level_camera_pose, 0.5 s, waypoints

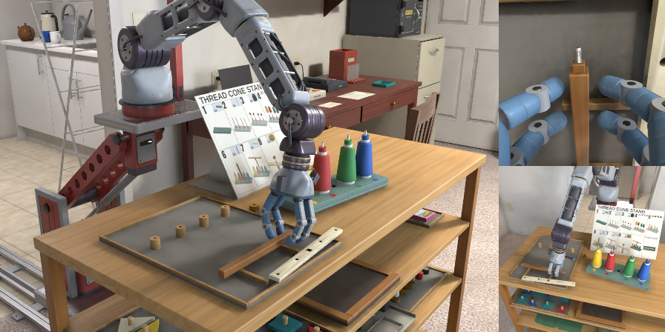R 77 531 1104, -14 98 -15, 77 1 -64, 30, tips 18 -23 146, 18 23 147, -18 23 146, -18 -23 147. Base. Camera 564, 0 32 95, 100 0 0
R519633526486598485577501436030t500500500i500500500m500500500r500500500 B500500500

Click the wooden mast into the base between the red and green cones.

R519634526486598485577501436021t500504501i500494500m500495500r500505500 B499500500
